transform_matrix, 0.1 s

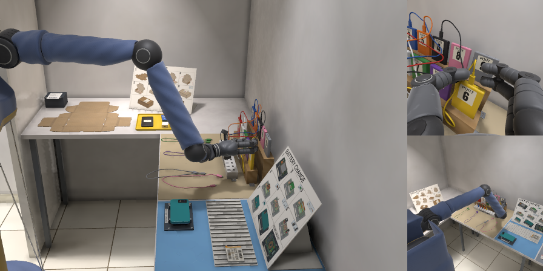R 213 -1247 189, 56 -83 0, -81 -55 21, 20, tips 0 -22 159, 15 21 160, -15 21 160. Base. Camera -1539 -1182 1012, 91 8 -42, 10 -99 3
matrix: 0.180 -0.810 0.558 0.213 0.115 -0.546 -0.830 -1.247 0.977 0.214 -0.005 0.189; gripper: 0.020; thumb: 0.000 -0.022 0.159; index: 0.015 0.021 0.160; middle: -0.015 0.021 0.160
base: 0.000 0.000 0.000

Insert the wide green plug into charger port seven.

matrix: 0.180 -0.810 0.558 0.211 0.114 -0.547 -0.830 -1.243 0.977 0.213 -0.006 0.188; middle: -0.015 0.022 0.160
